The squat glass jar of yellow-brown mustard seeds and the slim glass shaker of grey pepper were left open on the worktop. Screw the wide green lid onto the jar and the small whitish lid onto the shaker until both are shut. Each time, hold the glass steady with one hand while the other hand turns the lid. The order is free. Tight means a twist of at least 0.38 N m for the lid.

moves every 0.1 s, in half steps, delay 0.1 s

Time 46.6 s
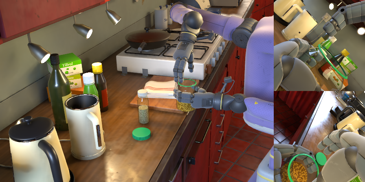C525 R537617537500600500442500419082t517490605i526590607m507590607e546579631 L540636538443500582582501557072t517505605i526418607m507418607e652644487

R418484455500546500500
R414508455500558500500e492442417
R416526456500566500500e490456403
R428550461501570502500e488472395
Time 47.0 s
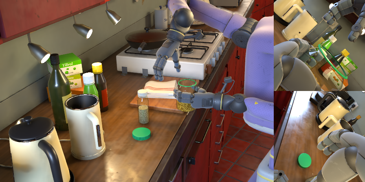C525 R520613528501600500419501441082t517492605i526589607m507589607e546564618 L540636538443500582582501557072t517505605i526418607m507418607e652644487

R440570468501574502500
R450582473501572502500 Lt499480502i500533494m500519499
R458588477501568502500e484528390
R460590478501562502500e480554404
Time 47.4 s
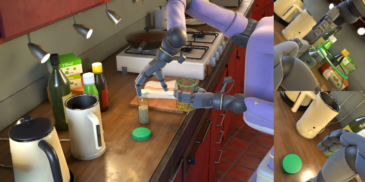C525 R506627520501600500401501490082t517492605i526589607m507589607e543560595 L540636538443500582582501557072t517505605i526418607m507418607e652644487

R463590482499554502500
R471588486499540502500
R482578489500524500500
R492560494500510500500
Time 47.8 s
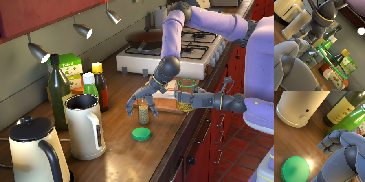C525 R498647516500600500404500529082t517492605i526589607m507589607e540571577 L540636538443500582582500557072t517506605i526419607m507419607e652644488

R499540498
R502518501
R502502501
hold
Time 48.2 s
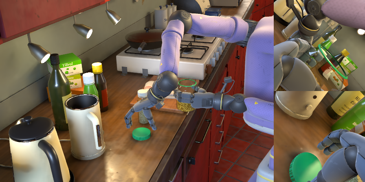C525 R496658515500600500406500533082t517492605i526589607m507589607e540577572 L540636538443500582582501557072t517506605i526419607m507419607e652644487

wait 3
R502496501
hold
hold
R502496501
hold
hold
R502500499
R501504498
R501506498501502502500
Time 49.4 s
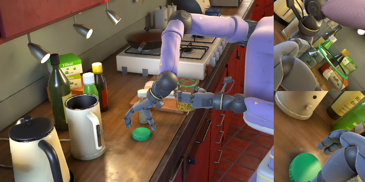C525 R496658515500600500406500533082t517492605i526589607m507589607e540577572 L540636538443500582582501557072t517506605i526419607m507419607e652644488

R501506498
R501506498
R502506499 Lt500479502i500532495m500518500
R502508501
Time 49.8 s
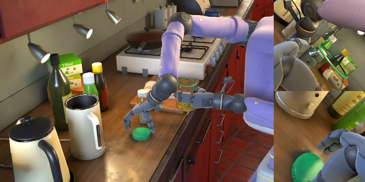C525 R495660514500600500406500534082t517492605i526589607m507589607e540579570 L540636538443500582582501557072t517506605i526419607m507419607e652644488

R502508501
R504508501
R504506501
R504506501
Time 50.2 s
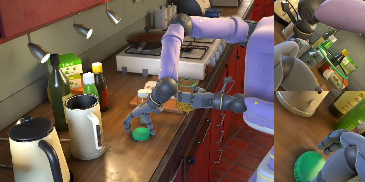C525 R495662514500600500406500534082t517492605i526589607m507589607e540580569 L540636538443500582582501557072t517506605i526419608m507419608e652644488

R502508501
R502508501
R502508501
R502496501
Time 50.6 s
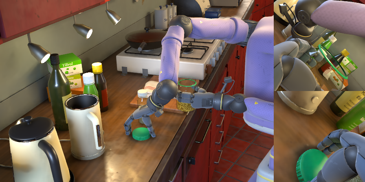C525 R495665514500600500406500534082t517492605i526589607m507589607e540581569 L540636538443500582582501557072t517506605i526419608m507419608e652644488

hold
hold
R504496501 L504496501
hold
